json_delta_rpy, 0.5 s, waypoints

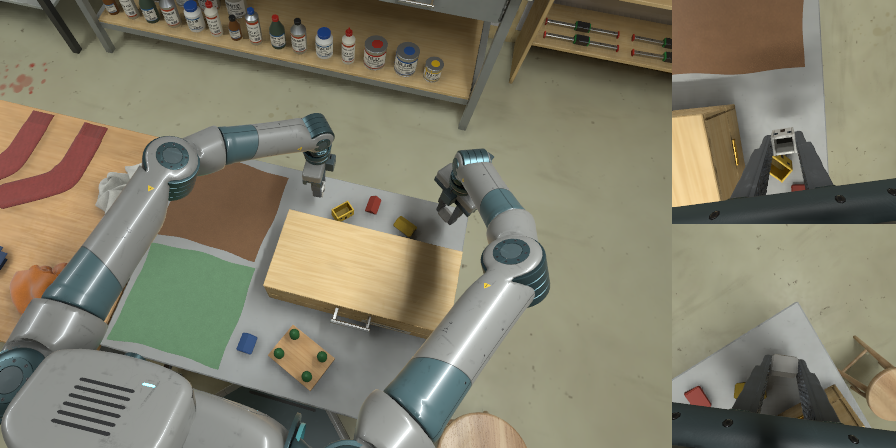R 747 -363 82, 0 0 -100, -64 -77 0, 37. L 729 -3 97, 0 0 -100, 100 4 0, 34. Base. Camera 137 -209 1265, 39 10 -92, 26 -97 0

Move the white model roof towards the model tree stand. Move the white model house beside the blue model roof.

{"right": {"position": {"x": -52.9, "y": -2.8, "z": 73.7}, "rotation": {"roll": -0.1, "pitch": -0.2, "yaw": -3.0}, "grip": 0.25}, "left": {"position": {"x": -48.9, "y": 6.4, "z": 72.0}, "rotation": {"roll": 0.2, "pitch": -0.4, "yaw": 0.0}, "grip": 0.22}, "base": {"forward": 0.1, "left": 0.1, "turn_left": 0.0}}
